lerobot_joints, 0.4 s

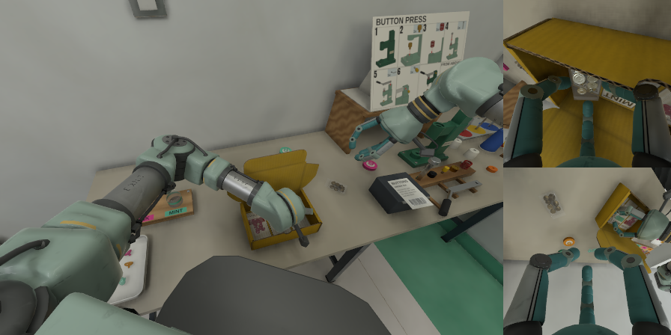R joints 91 36 -82 71 142 -96 -56, 603 -153 227, 0 50 -86, -50 75 43, 27, tips 0 -22 147, 18 11 146, -18 11 146. L joints 74 17 -103 117 64 -101 116, 486 -3 34, 57 -12 -81, -74 35 -57, 45, tips 0 33 145, 30 -18 146, -22 -11 143. Torso joints 309. Base. Head 16 45. Camera 105 21 596, 68 20 -71, 28 -96 0
{"right_j1.pos": 91.5, "right_j2.pos": 35.6, "right_j3.pos": -82.4, "right_j4.pos": 70.9, "right_j5.pos": 141.8, "right_j6.pos": -96.3, "right_j7.pos": -55.8, "right_grip.pos": 19, "right_thumb_x.pos": 0.0, "right_thumb_y.pos": -21.6, "right_thumb_z.pos": 146.9, "right_index_x.pos": 18.5, "right_index_y.pos": 10.8, "right_index_z.pos": 146.4, "right_middle_x.pos": -18.4, "right_middle_y.pos": 10.8, "right_middle_z.pos": 146.4, "left_j1.pos": 74.4, "left_j2.pos": 17.4, "left_j3.pos": -103.2, "left_j4.pos": 117.2, "left_j5.pos": 63.6, "left_j6.pos": -101.1, "left_j7.pos": 116.4, "left_grip.pos": 32, "left_thumb_x.pos": 0.0, "left_thumb_y.pos": 33.0, "left_thumb_z.pos": 145.3, "left_index_x.pos": 29.8, "left_index_y.pos": -17.9, "left_index_z.pos": 146.4, "left_middle_x.pos": -21.8, "left_middle_y.pos": -10.9, "left_middle_z.pos": 143.2, "t1.pos": 309.1, "forward.pos": 0.0, "left.pos": 0.0, "turn_left.pos": 0.0, "pan.pos": 16.0, "tilt.pos": 45.0}

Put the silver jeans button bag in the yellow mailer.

{"right_j1.pos": 91.5, "right_j2.pos": 35.5, "right_j3.pos": -82.4, "right_j4.pos": 70.8, "right_j5.pos": 141.9, "right_j6.pos": -96.3, "right_j7.pos": -55.8, "right_grip.pos": 19, "right_thumb_x.pos": 0.0, "right_thumb_y.pos": -21.6, "right_thumb_z.pos": 147.0, "right_index_x.pos": 18.2, "right_index_y.pos": 10.5, "right_index_z.pos": 146.6, "right_middle_x.pos": -18.1, "right_middle_y.pos": 10.5, "right_middle_z.pos": 146.6, "left_j1.pos": 74.3, "left_j2.pos": 17.5, "left_j3.pos": -103.2, "left_j4.pos": 117.2, "left_j5.pos": 63.6, "left_j6.pos": -101.0, "left_j7.pos": 116.4, "left_grip.pos": 44, "left_thumb_x.pos": 0.0, "left_thumb_y.pos": 43.6, "left_thumb_z.pos": 147.2, "left_index_x.pos": 32.4, "left_index_y.pos": -18.5, "left_index_z.pos": 146.3, "left_middle_x.pos": -31.5, "left_middle_y.pos": -17.9, "left_middle_z.pos": 145.9, "t1.pos": 309.1, "forward.pos": 0.0, "left.pos": 0.0, "turn_left.pos": 0.0, "pan.pos": 16.1, "tilt.pos": 45.0}
